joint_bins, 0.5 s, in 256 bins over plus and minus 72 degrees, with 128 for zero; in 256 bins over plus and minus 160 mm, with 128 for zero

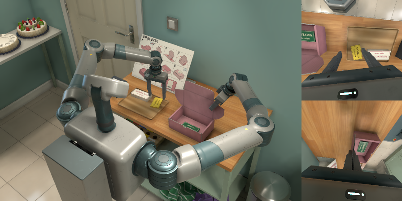R joints 87 31 -88 76 108 -71 -48, 720 -93 155, -1 47 -88, -100 1 1, 3. L joints 103 36 -117 86 103 -71 59, 679 255 110, 0 -1 -100, -23 97 -1, 82. Torso joints 711. Base. Camera -467 -660 1301, 59 49 -64, 61 -79 -5

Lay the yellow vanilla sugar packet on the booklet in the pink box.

128 128 128 128 128 128 128 0 122 126 128 119 127 131 126 146 128 128 128 128
